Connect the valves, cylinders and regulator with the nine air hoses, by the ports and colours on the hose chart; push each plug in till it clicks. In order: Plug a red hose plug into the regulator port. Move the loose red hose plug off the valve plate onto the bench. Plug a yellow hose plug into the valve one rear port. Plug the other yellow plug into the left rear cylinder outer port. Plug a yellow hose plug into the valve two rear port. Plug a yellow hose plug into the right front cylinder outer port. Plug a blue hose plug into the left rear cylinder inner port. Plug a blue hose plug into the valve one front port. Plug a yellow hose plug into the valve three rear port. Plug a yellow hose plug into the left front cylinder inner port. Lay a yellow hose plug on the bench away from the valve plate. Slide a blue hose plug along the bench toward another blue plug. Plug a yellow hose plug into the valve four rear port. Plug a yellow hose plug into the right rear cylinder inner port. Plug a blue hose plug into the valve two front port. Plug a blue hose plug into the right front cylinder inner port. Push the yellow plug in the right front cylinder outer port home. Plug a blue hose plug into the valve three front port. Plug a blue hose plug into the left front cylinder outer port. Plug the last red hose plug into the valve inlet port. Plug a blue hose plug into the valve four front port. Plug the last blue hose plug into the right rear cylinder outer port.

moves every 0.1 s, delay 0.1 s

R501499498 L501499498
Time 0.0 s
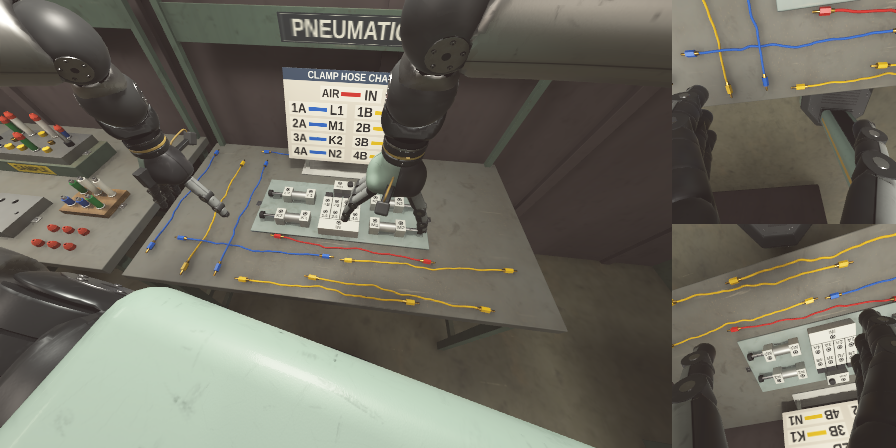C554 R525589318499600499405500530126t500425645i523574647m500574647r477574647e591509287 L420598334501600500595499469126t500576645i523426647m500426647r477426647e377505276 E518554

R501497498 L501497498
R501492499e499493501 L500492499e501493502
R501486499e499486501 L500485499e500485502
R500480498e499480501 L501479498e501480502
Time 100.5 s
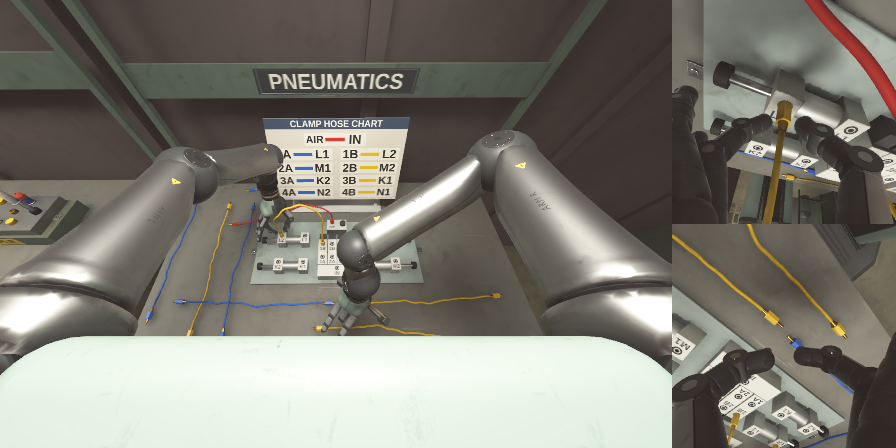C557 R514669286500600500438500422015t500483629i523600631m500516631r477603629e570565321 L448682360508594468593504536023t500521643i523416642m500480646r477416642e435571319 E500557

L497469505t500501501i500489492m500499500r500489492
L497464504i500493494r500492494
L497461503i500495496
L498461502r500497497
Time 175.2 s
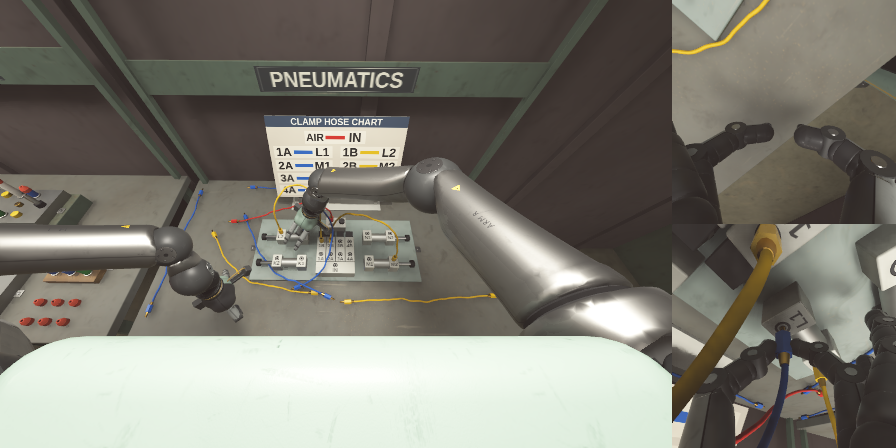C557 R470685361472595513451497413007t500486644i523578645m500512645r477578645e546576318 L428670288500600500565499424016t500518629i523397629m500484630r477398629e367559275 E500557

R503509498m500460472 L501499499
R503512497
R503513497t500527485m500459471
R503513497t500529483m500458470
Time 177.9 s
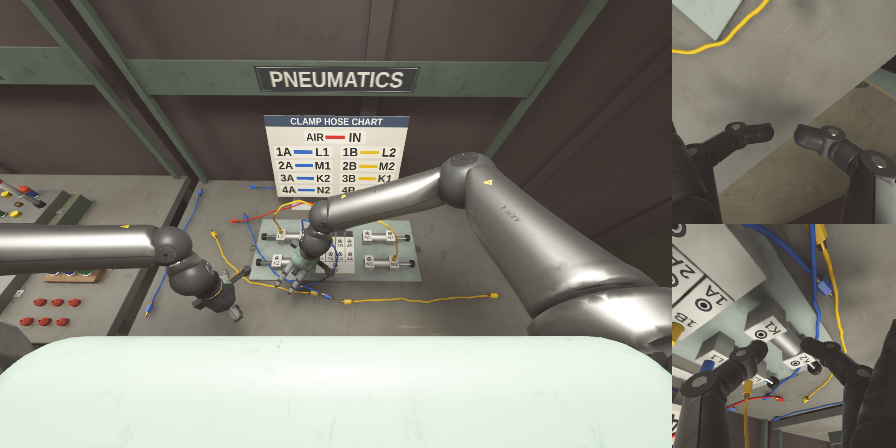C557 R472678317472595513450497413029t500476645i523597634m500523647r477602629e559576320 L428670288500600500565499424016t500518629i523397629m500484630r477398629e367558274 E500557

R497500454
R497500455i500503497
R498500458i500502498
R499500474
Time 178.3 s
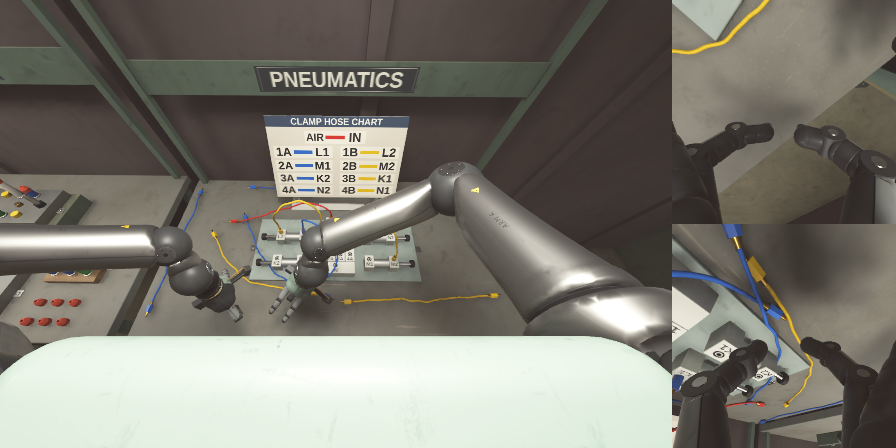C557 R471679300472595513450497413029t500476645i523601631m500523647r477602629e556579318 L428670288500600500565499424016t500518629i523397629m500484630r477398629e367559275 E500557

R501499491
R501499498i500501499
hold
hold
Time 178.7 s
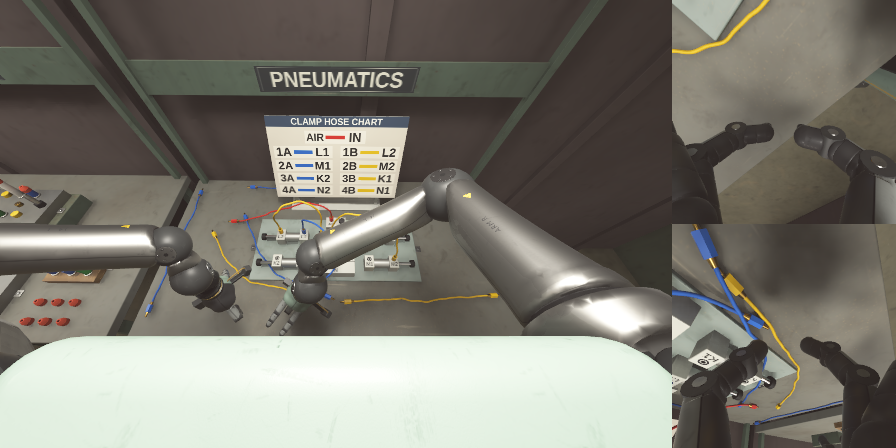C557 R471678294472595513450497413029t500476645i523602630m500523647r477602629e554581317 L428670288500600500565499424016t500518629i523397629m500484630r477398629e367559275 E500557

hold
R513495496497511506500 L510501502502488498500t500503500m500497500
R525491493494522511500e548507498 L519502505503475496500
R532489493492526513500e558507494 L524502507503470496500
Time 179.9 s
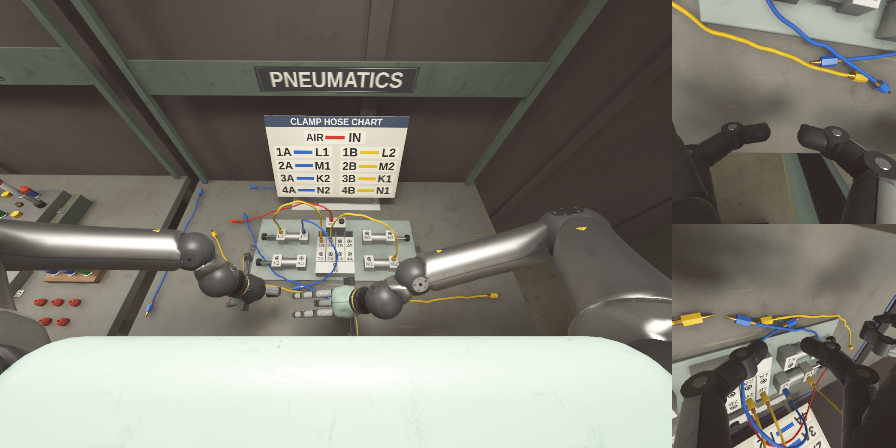C557 R497668288445582517416447485029t500476645i523603629m500523647r477602629e610587298 L448673296514598513598484511022t500521629i523397629m500481630r477398629e372566282 E500557

R529490492485522515500e544490454 L522503507499471491500
R528490492484521515500e540485456 L521503506499471490500
R528489493483520515500 L521503507499471490500
R528489493482519515500 L521503507498472490500
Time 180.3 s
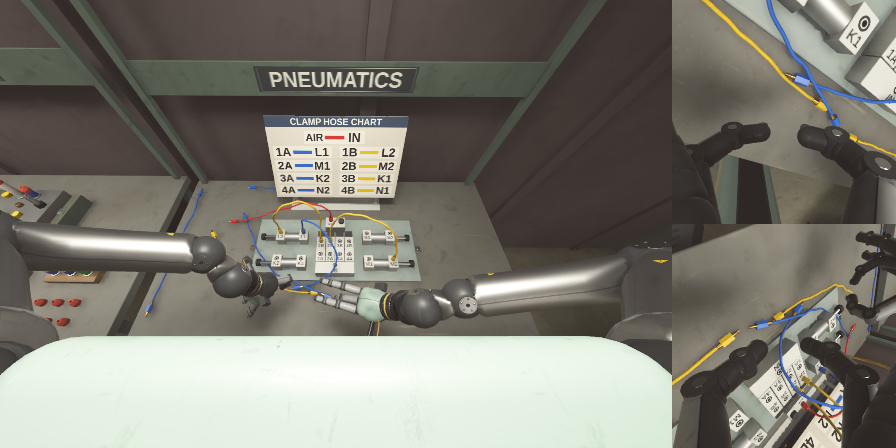C557 R510663285435573519431432526029t500476645i523603629m500523647r477602629e630583279 L458675300520596519581473552022t500521629i523397629m500481630r477398629e374571284 E500557

R528490492482518515500 L522502507497472489500
R528490492481518515500 L522503506497472488500
R528490492480517515500 L522503507497472488500
R528489493479517516500 L521503507496472488500e508513502
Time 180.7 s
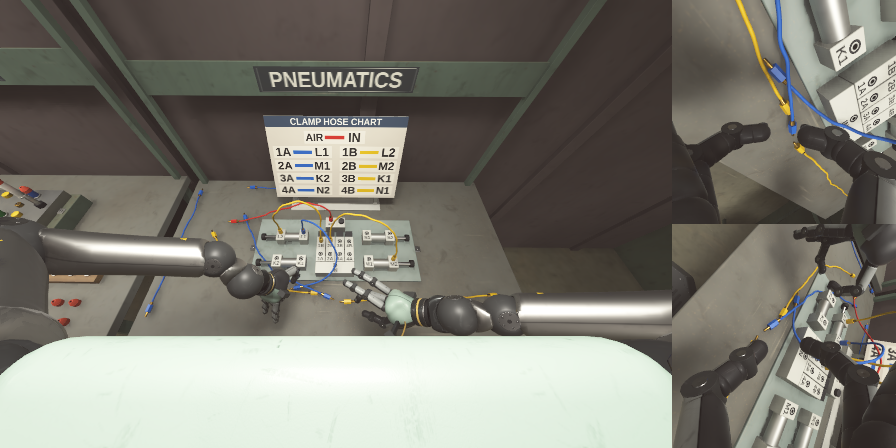C557 R522658283425563520459433562029t500476645i523603629m500523647r477602629e641573261 L467676304526593525546465582022t500521629i523397629m500481630r477398629e377578285 E500557

R528490492479516516500 L521503507495473488500e508513502
R529490492478515515500 L522503507495473487500e507515500
R527490493479513514500 L522503506495473486500e507516498
R515494496488507509500 L521503506495474486500
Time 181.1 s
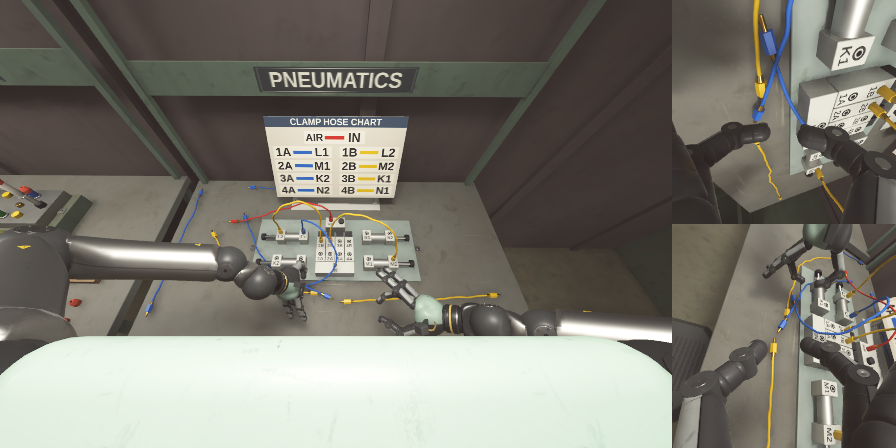C557 R535654280417552521492452587029t500476645i523603629m500523647r477602629e646563247 L477678308532590530502468595022t500521629i523397629m500481630r477398629e381584285 E500557

R505498498496503504500 L521503507494474486500
L522504507493474485500
L521503507493474485500
L521503507492475484500
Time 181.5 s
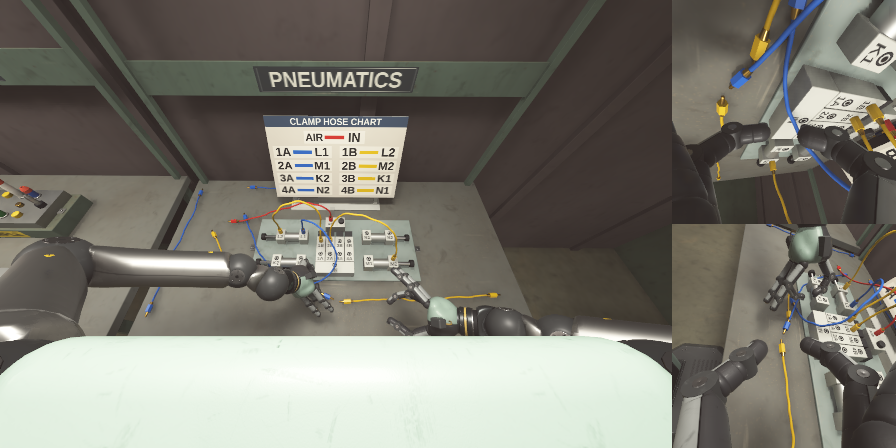C557 R539652279414547522502462592029t500476645i523603629m500523647r477602629e647560244 L486679312538586535459481589022t500521629i523397629m500481630r477398629e384592284 E500557

L520502506493477485500
L512501503496486491500
L504500500499495497500
hold
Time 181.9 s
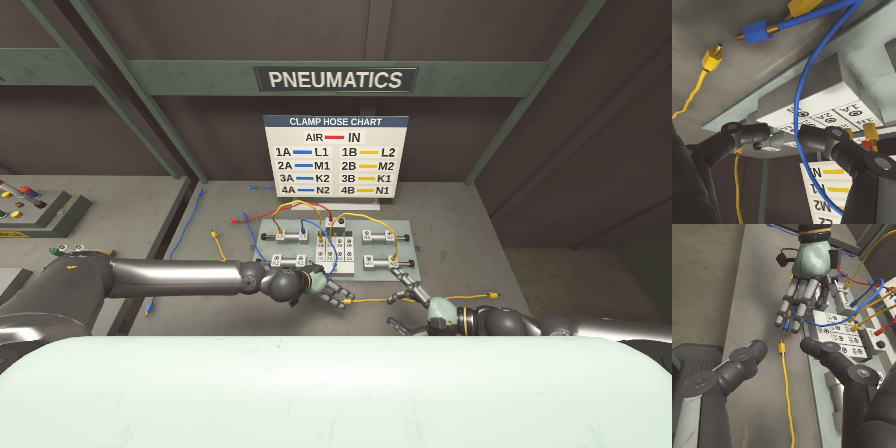C557 R539652279414547522502462592029t500476645i523603629m500523647r477602629e647560244 L494680314542582540431500573022t500521629i523397629m500481630r477398629e387599282 E500557

hold
hold
hold
R498499499 L498499499
hold
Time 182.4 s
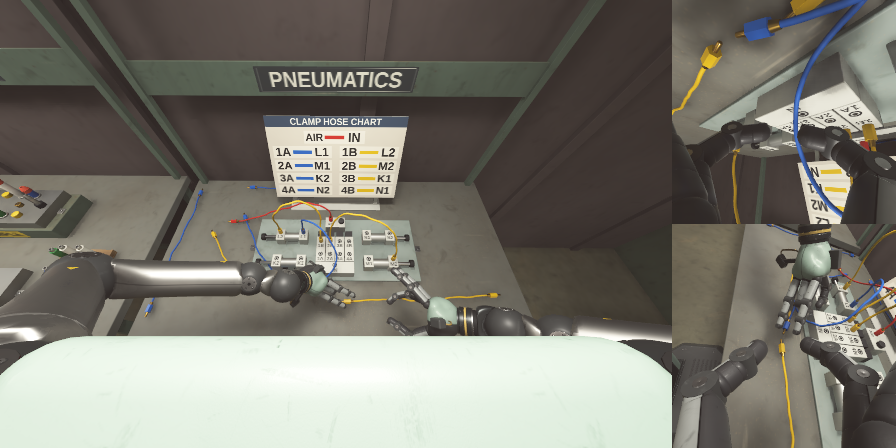C557 R539652279414547522502462592029t500476645i523603629m500523647r477602629e647560244 L494680315542581540431500572022t500521629i523397629m500481630r477398629e388599281 E500557

hold
R499500499
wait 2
L504500509497494494500
L509500518493488489500e505502504
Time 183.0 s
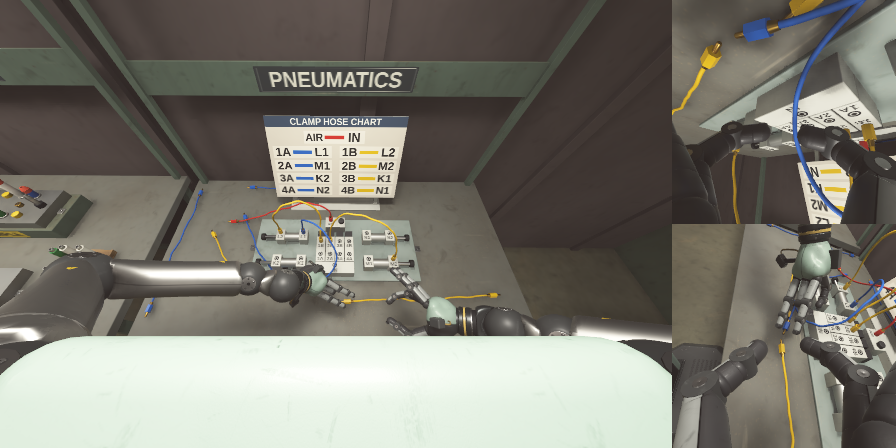C557 R538652279414547522502461592029t500476645i523603629m500523647r477602629e647560244 L494680315542581540430501571022t500521629i523397629m500481630r477398629e387599281 E500557

L510501520492486489500e507503505
L510502519494488490500
L508506512497493494500
L506508507
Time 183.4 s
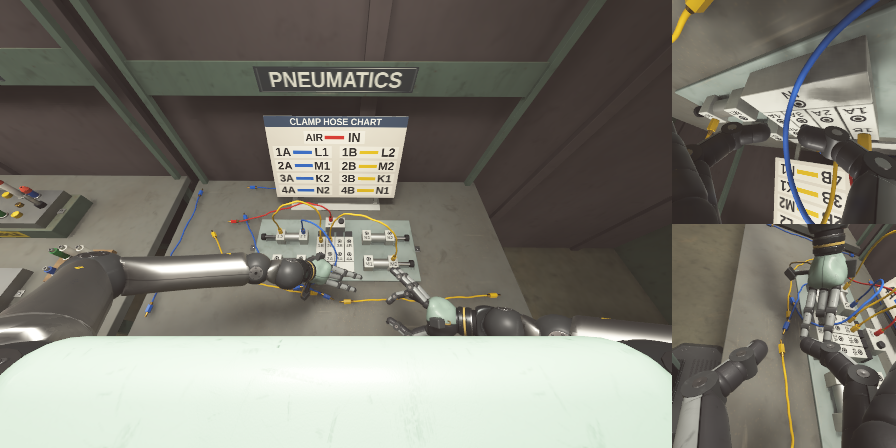C557 R538652279414547522502462592029t500476645i523603629m500523647r477602629e647560244 L499681324548578541420520556022t500521629i523397629m500481630r477398629e390601282 E500557

L506508504500500499500
R499499499 L505509504
L503505502
L501501500
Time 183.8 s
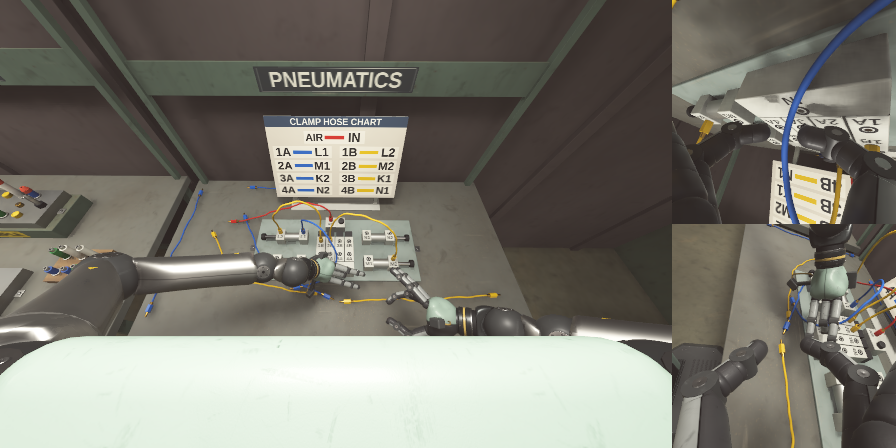C557 R538652279414547522502462592029t500476645i523603629m500523647r477602629e647560244 L501685326548577541420521556022t500521629i523397629m500481630r477398629e393603283 E500557

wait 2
Lt500497500m500501500
Lt500494500m500504500
hold
Lm500504500
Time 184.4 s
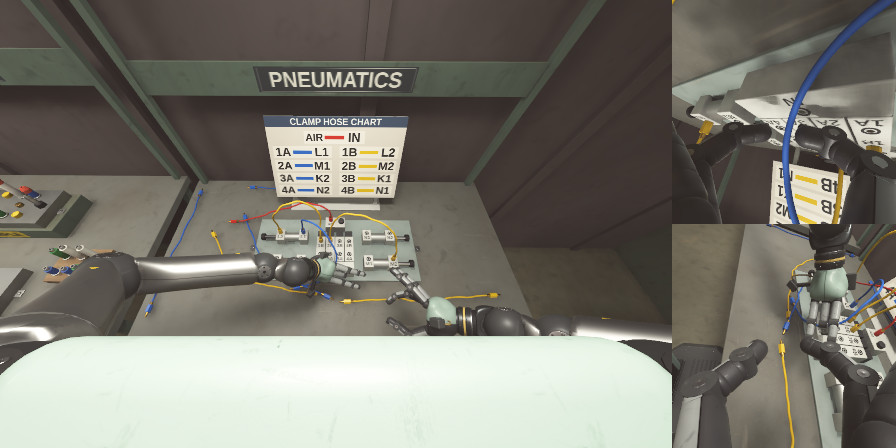C557 R538652279414547522502461592029t500476645i523603629m500523647r477602629e647560244 L501685326548577541420521556017t500517629i523397629m500483630r477398629e394603283 E500557

Lt500497500m500505500
hold
Lt500497500m500505500
Lt500497500m500505500
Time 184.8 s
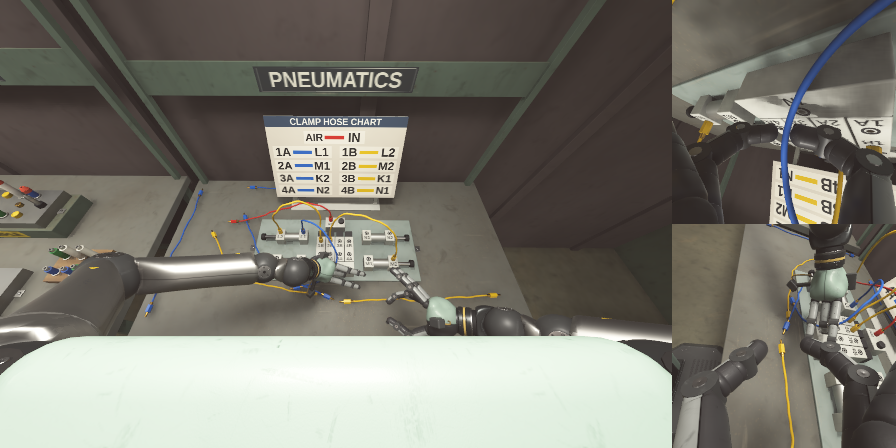C557 R538652279414547522502461592029t500476645i523603629m500523647r477602629e647560244 L501685326548577541420521556009t500514629i523397629m500488630r477398629e394603283 E500557

Lt500496500m500505500
Lt500496500m500505500
Lt500495500m500505500
Lt500497499m500503499
Lt500492494i500502501m500513492r500502502
Lt500485488i500504504m500524482r500504503
Lt500480483i500506505m500530473r500506505
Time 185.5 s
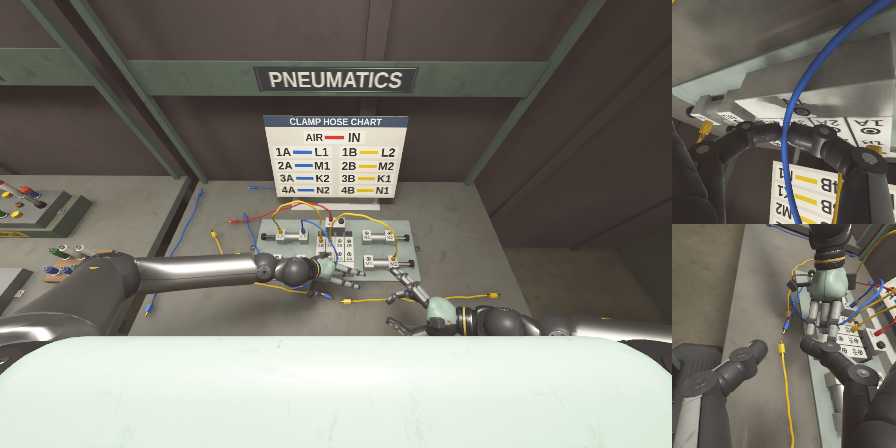C557 R538652279414547522502461592029t500476645i523603629m500523647r477602629e647560244 L501685326548577541420521556002t500511630i523398630m500492631r477398629e394603283 E500557

Lt500480485i500506505m500529475r500506505
Lt500482487i500506505m500527478r500506505
Li500506505r500507505
L500498498i500507505r500507504
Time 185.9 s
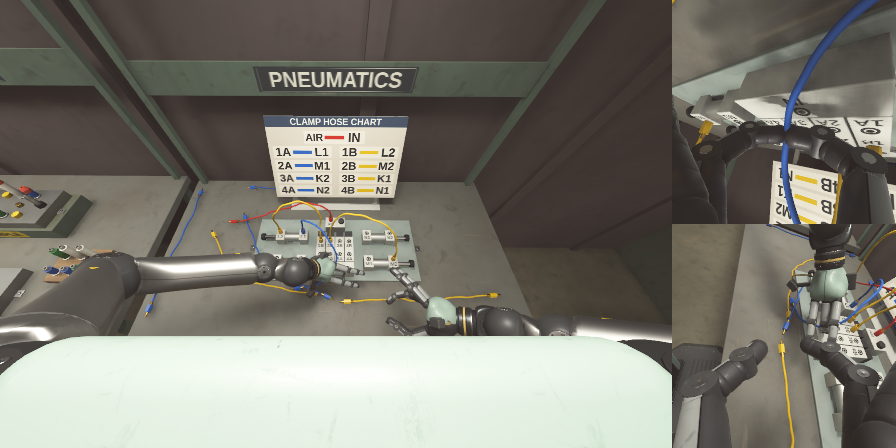C557 R538652279414547522502461592029t500476645i523603629m500523647r477602629e647560244 L501685326548577541420521556000t500509628i523405635m500494629r477405635e394603283 E500557

L501489496i500505503r500507504
L503479493i500503502r500507504
L504474491i500503502r500506503
L505473491i500505503r500506503
